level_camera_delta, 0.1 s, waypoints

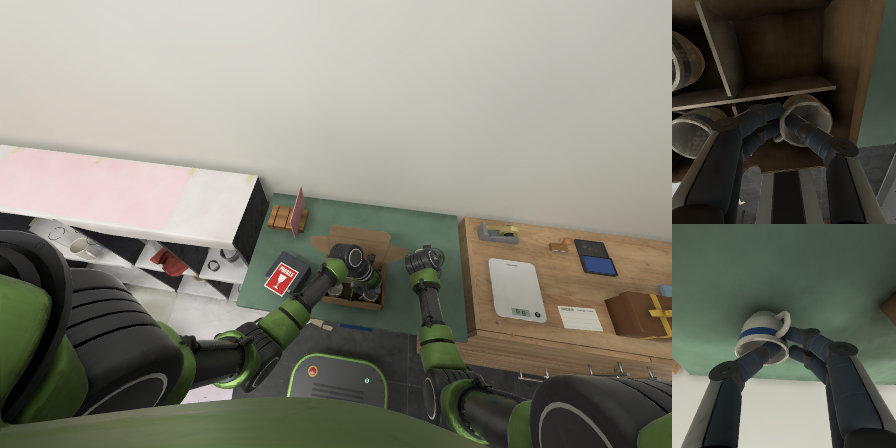R 297 936 412, -8 91 41, -98 0 -20, 4, tips 0 -10 145, 12 10 146, -12 11 146. L 99 931 290, 2 100 -1, 93 -2 -37, 1, tips 0 9 145, 12 -9 146, -12 -9 146. Base. Camera 984, 0 86 51, 100 0 0

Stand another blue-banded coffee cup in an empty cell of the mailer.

R500500500500500500496t500504500i500495500m500496500 L500499500500500500501t500500500i500499500m500500500 B500500500
